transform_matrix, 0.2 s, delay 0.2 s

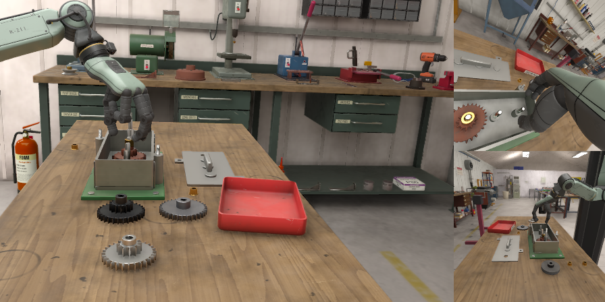R 311 -399 125, -1 0 -100, -32 -95 0, 54, tips 20 20 148, 31 92 150, 8 93 150, -13 49 79. Base. Camera -639 -775 364, 95 15 -26, 17 -98 6
matrix: 0.949 -0.317 -0.005 0.311 -0.317 -0.949 -0.002 -0.399 -0.004 0.004 -1.000 0.125; gripper: 0.054; thumb: 0.020 0.020 0.148; index: 0.031 0.092 0.150; middle: 0.008 0.093 0.150; ring: -0.013 0.049 0.079
base: 0.000 0.000 0.000

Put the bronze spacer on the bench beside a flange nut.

matrix: 0.972 -0.235 -0.001 0.399 -0.235 -0.972 0.002 -0.371 -0.001 -0.001 -1.000 0.120; gripper: 0.053; thumb: 0.020 0.019 0.148; middle: 0.008 0.093 0.149; ring: -0.013 0.048 0.079
